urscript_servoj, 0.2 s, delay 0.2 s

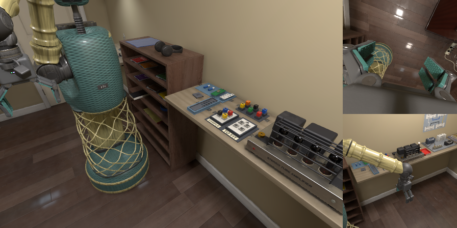R joints 170 -14 -19 115 19 -61 -26, 593 -292 268, 0 0 -100, 0 -100 0, 112. Torso joints 524. Base. Camera 1210 -213 548, -67 47 -58, 58 81 -2
servoj([2.9605, -0.2411, -0.3317, 1.9994, 0.3292, -1.0681, -0.4586])
rq_move(0)
set_torso([0.524])
set_base([0.000, 0.000, 0.0000])

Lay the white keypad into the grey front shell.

servoj([2.9571, -0.2430, -0.3309, 1.9950, 0.3288, -1.0706, -0.4561])
set_base([0.042, 0.000, -0.0003])
